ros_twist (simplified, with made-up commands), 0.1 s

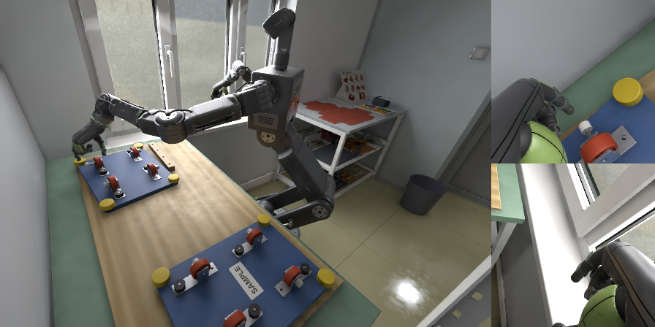R 400 -182 175, 0 0 -100, 94 34 0, 35, tips 15 12 124, 15 81 125, 6 44 74, -10 40 66, -21 39 60. L 598 511 94, 0 0 -100, -54 -84 0, 46, tips 15 -5 124, 15 -88 126, 6 -43 74, -10 -40 66, -22 -39 60. Base. Camera -208 1001 565, 28 -81 -52, -93 -37 8

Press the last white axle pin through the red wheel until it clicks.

right_twist: {linear: {x: 0.000, y: 0.000, z: 0.000}, angular: {x: 0.00, y: 0.00, z: 0.00}}
right_gripper: {position: 0.035}
right_thumb: {thumb_x: 0.000, thumb_y: 0.000, thumb_z: 0.000}
right_index: {index_x: 0.000, index_y: 0.000, index_z: 0.000}
right_middle: {middle_x: 0.000, middle_y: 0.000, middle_z: 0.000}
right_ring: {ring_x: 0.000, ring_y: 0.000, ring_z: 0.000}
right_little: {little_x: 0.000, little_y: 0.000, little_z: 0.000}
left_twist: {linear: {x: 0.000, y: 0.000, z: 0.000}, angular: {x: 0.00, y: 0.00, z: 0.00}}
left_gripper: {position: 0.046}
left_thumb: {thumb_x: 0.000, thumb_y: 0.000, thumb_z: 0.000}
left_index: {index_x: 0.000, index_y: 0.000, index_z: 0.000}
left_middle: {middle_x: 0.000, middle_y: 0.000, middle_z: 0.000}
left_ring: {ring_x: 0.000, ring_y: 0.000, ring_z: 0.000}
left_little: {little_x: 0.000, little_y: 0.000, little_z: 0.000}
cmd_vel: {linear: {x: 0.000, y: 0.000}, angular: {z: 0.00}}
